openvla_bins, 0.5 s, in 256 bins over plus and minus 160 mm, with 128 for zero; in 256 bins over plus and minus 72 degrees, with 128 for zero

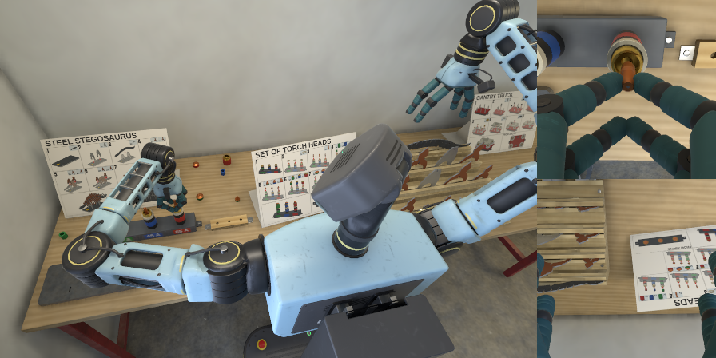R 434 -174 718, -5 68 73, -98 13 -18, 112, tips 19 -66 131, 19 66 131, -19 66 131, -19 -66 131. L -315 86 935, -5 68 74, 98 -13 18, 4, tips 19 11 130, 19 -9 130, -19 -6 128, -19 6 128. Base. Camera 922, 5 -68 -74

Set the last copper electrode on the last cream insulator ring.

128 128 128 128 128 128 255 128 128 128 128 128 128 128 128 128 128 128 128 128 132 133 128 128 128 0 128 128 128 128 128 128 128 128 128 128 128 128 128 128 128
